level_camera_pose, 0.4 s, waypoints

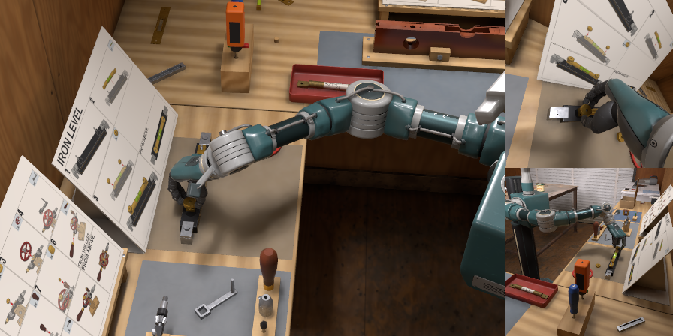R -153 1365 1161, -1 100 0, -84 -1 55, 21, tips 12 28 124, 24 65 125, 7 64 125, -10 42 56, -22 42 51. Base. Camera 1426, -1 74 68, 100 1 0
R462841540499600500416499555021t500500500i500500500m500500500r500500500l500500500 B500500500

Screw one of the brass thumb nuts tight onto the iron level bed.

R462841540500600500400500495028t500495500i500504500m500505500r500499501 B499500500
